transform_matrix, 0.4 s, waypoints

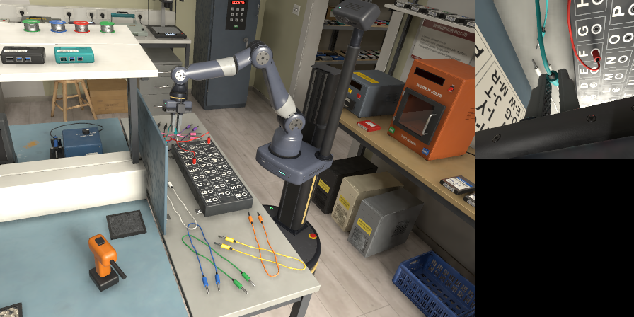R 566 -223 198, 19 17 -97, -96 25 -14, 12. Base. Camera 1418 873 924, -65 -56 -52, -70 70 12
matrix: -0.220 -0.957 0.189 0.566 -0.952 0.254 0.174 -0.223 -0.214 -0.142 -0.966 0.198; gripper: 0.012
base: 0.000 0.000 0.000

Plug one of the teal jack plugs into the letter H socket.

matrix: -0.237 -0.963 0.130 0.545 -0.967 0.221 -0.127 -0.224 0.093 -0.156 -0.983 0.204; gripper: 0.000
